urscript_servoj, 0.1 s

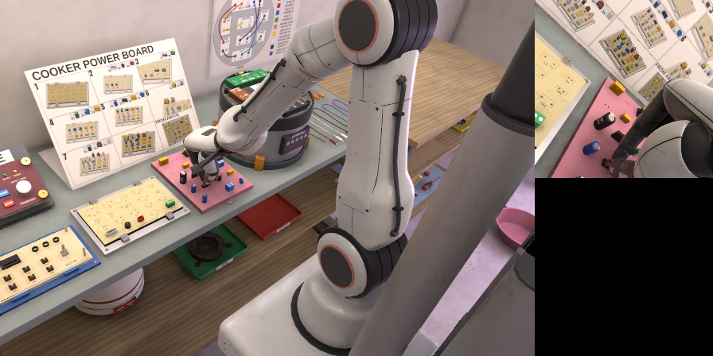R joints 7 10 138 -148 12 132, 556 -81 32, 4 -20 -98, 100 -4 5, 0, tips 21 60 175, 24 73 177, 9 62 92, -14 58 82, -30 58 74. Torso joints 471. Base. Camera -111 488 780, 49 -60 -64, -69 -71 15
servoj([0.1283, 0.1701, 2.4018, -2.5876, 0.2080, 2.2995])
rq_move(255)
set_thumb([0.021, 0.060, 0.175])
set_index([0.024, 0.073, 0.177])
set_middle([0.009, 0.062, 0.092])
set_ring([-0.014, 0.058, 0.082])
set_little([-0.030, 0.058, 0.074])
set_torso([0.471])
set_base([0.000, 0.000, 0.0000])

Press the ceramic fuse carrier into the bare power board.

servoj([0.1300, 0.1223, 2.3959, -2.3584, 0.1600, 2.0911])
set_thumb([0.023, 0.068, 0.172])
set_index([0.025, 0.063, 0.173])
set_middle([0.009, 0.063, 0.089])
set_ring([-0.014, 0.060, 0.080])
set_little([-0.030, 0.058, 0.073])
set_base([0.000, 0.000, 0.0001])
